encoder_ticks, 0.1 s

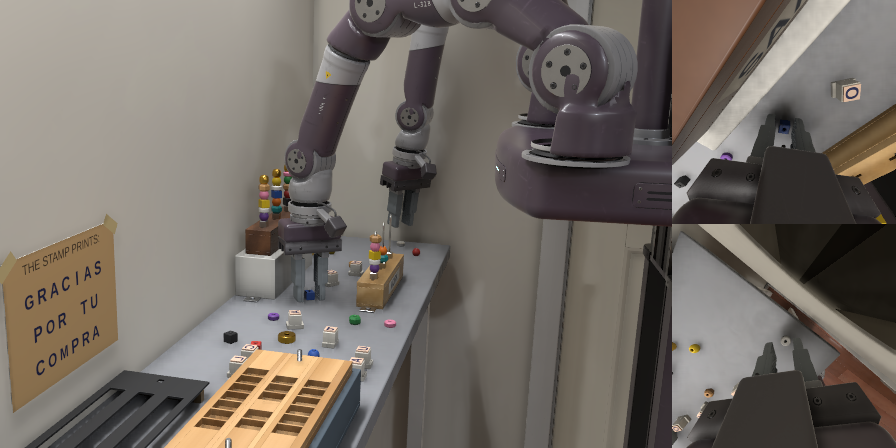R joints 37 24 53 93 -26 3 35, 331 -399 56, 9 -10 -99, -73 -69 0, 26. L joints -28 54 29 74 1 23 -35, 441 -13 12, -1 -1 -100, -88 -48 1, 26. Torso joints 768. Base. Camera 183 1201 424, 17 -96 -23, -98 -18 2
2470,2323,2648,3103,1753,2080,2450,26,1734,2658,2379,2889,2065,2313,1646,26,768,0,0,2048

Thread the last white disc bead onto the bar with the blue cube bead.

2470,2323,2648,3103,1753,2080,2450,26,1734,2657,2379,2890,2064,2315,1647,10,768,0,0,2048
